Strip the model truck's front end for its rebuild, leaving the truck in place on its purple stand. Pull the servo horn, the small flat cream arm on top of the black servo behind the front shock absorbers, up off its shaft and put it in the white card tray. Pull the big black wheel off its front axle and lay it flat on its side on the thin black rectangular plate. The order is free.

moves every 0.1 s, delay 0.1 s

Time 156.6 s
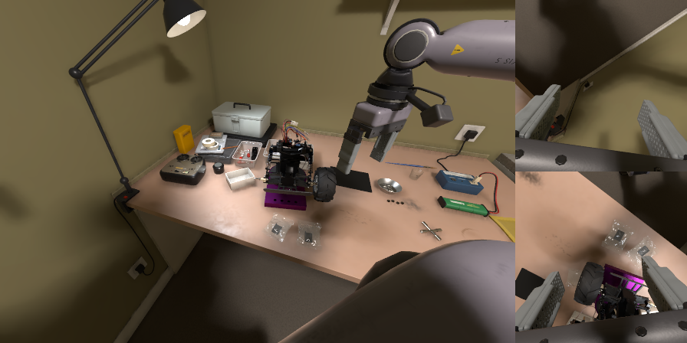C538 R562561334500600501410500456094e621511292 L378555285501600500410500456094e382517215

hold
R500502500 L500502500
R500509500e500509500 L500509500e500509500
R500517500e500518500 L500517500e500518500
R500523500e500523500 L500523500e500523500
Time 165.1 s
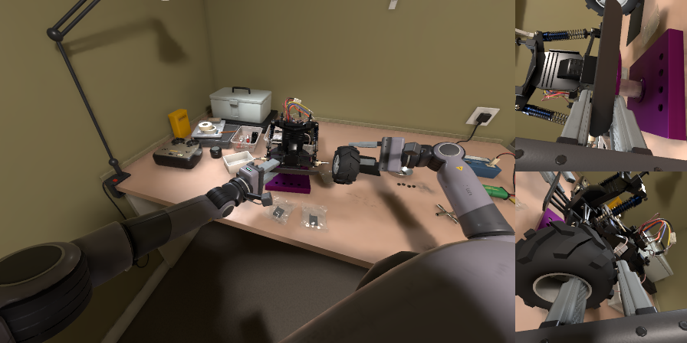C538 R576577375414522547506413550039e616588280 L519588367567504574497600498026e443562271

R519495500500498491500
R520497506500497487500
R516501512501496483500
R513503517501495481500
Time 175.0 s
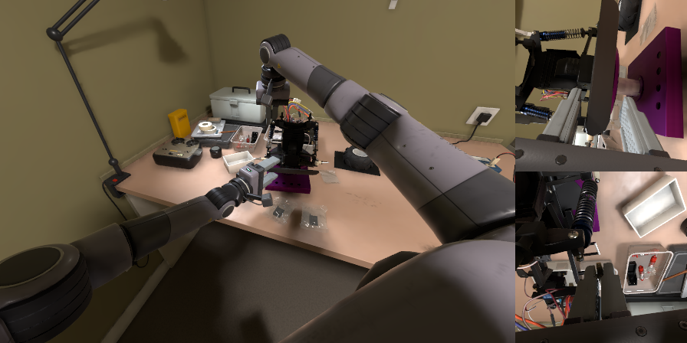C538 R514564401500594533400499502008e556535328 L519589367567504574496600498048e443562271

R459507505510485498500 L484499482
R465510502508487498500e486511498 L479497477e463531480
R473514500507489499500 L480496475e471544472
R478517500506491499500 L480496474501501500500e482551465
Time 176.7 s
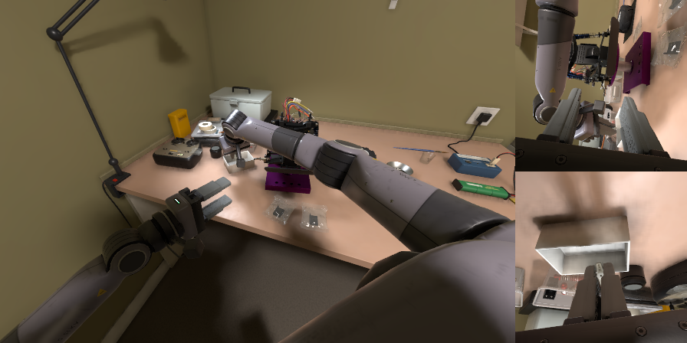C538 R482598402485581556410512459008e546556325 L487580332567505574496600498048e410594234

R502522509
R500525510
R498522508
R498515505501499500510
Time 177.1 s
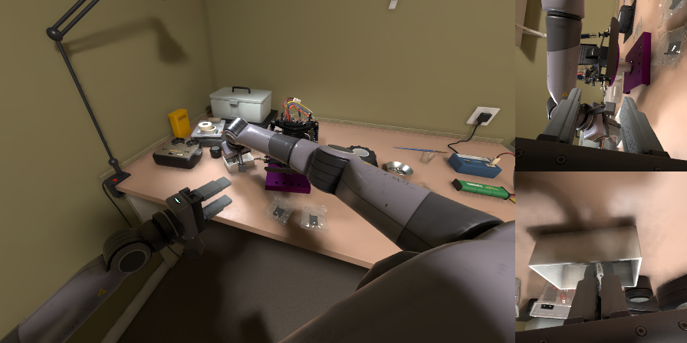C538 R482607406485581556410511459008e540558323 L487580332567504574496600498048e410594234

R499508503
R500503501500500500500
hold
hold
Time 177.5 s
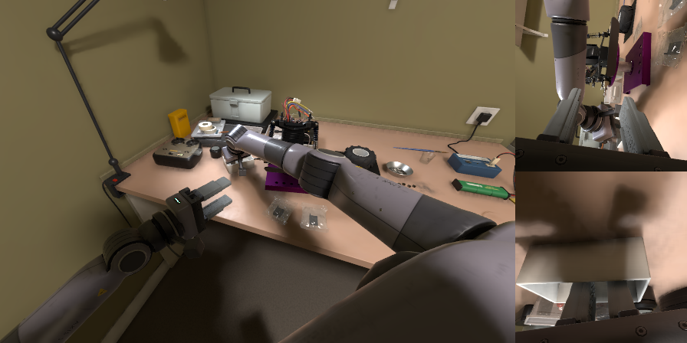C538 R482610407484581557410512458018e538559323 L487580332567504574496600498048e410594234

hold
R501492497
R502481493
R504468490
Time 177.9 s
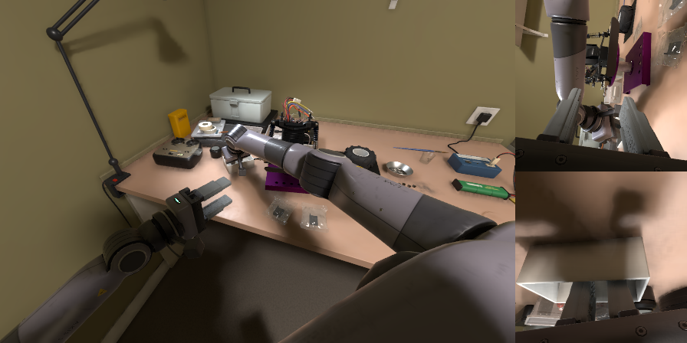C538 R482609406484581556410512458018e540559323 L487580332567504574496600498048e410594234

R504462486500500500525
R504458483e521490507
R505459481
R505465483
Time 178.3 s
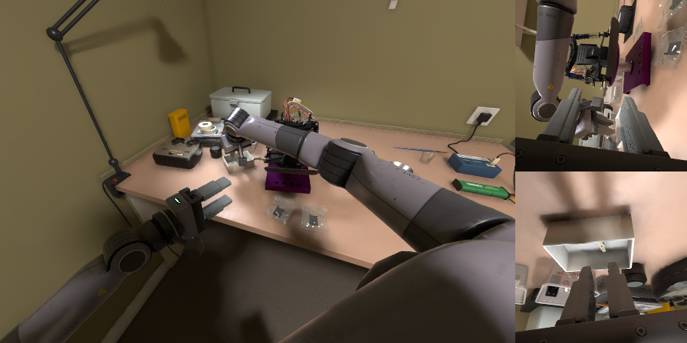C538 R484592399484581557410512458030e552554327 L487580332567504574496600498048e410594234

R504474487
R501486493
hold
hold
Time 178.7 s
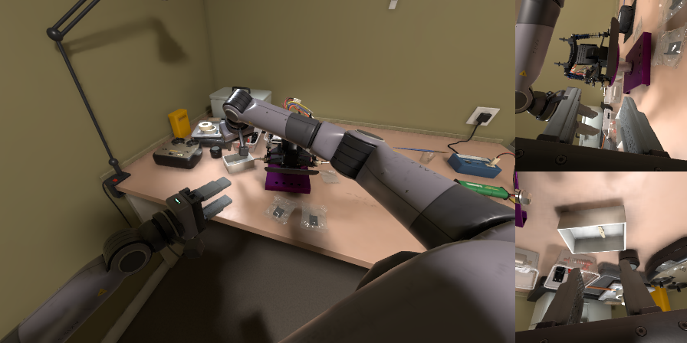C538 R485582395484581557410512458043e555551328 L487580332567504574496600498048e410594234

hold
R500500500
hold
hold
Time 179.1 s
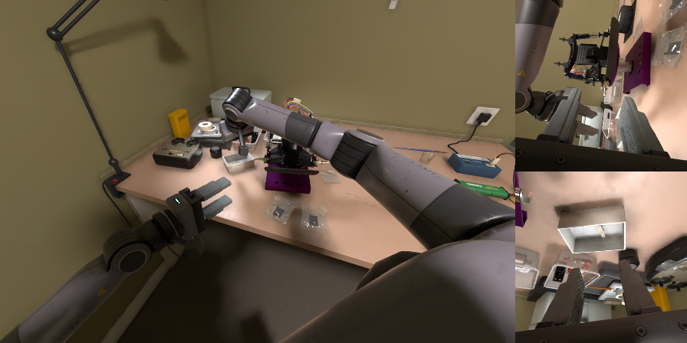C538 R485582395484581556410512458043e555551328 L487581332567504574496600498048e410594234

hold
R500500500
hold
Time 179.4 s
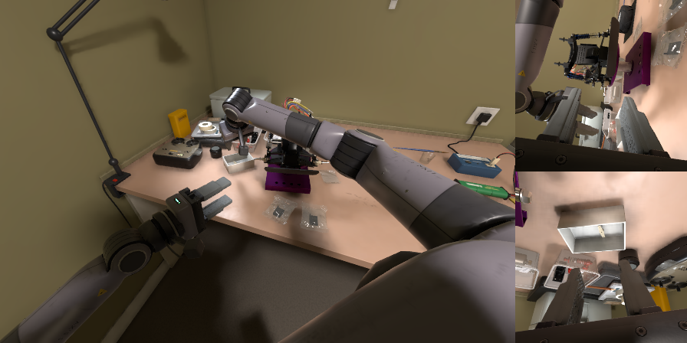C538 R485582395484581556410512458043e555551328 L487581332567504574496600498048e410594234

hold
hold
hold
hold
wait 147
done
